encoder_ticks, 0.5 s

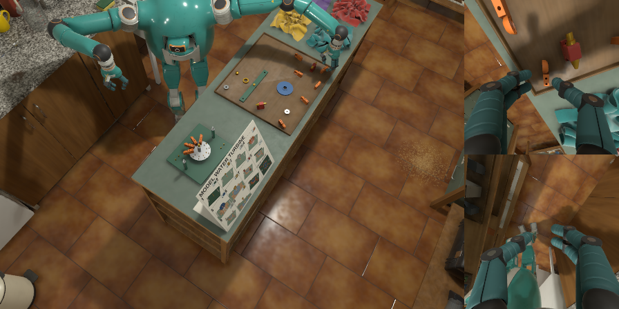R joints 89 95 -50 122 -71 97 -27, 387 -312 175, 1 0 -100, -18 -98 -1, 30, tips 0 -24 146, 12 23 147, -12 23 147. L joints 100 108 -121 47 -50 75 153, 287 783 69, 0 0 -100, -93 -37 0, 32, tips 0 25 145, 12 -24 147, -12 -24 147. Torso joints 440. Base. Camera 1425 73 1520, -41 8 -91, 13 99 2
3061,3127,1479,3433,1238,3156,1739,30,0,-24,146,12,23,147,-12,23,147,3188,3276,673,2588,1480,2900,3784,32,0,25,145,12,-24,147,-12,-24,147,440,0,0,2048

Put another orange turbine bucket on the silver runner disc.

3061,3127,1479,3434,1238,3156,1739,30,0,-24,146,12,23,147,-12,23,147,3133,3269,645,2612,1543,2837,3829,13,0,15,145,12,-12,147,-12,-15,147,440,0,0,2048
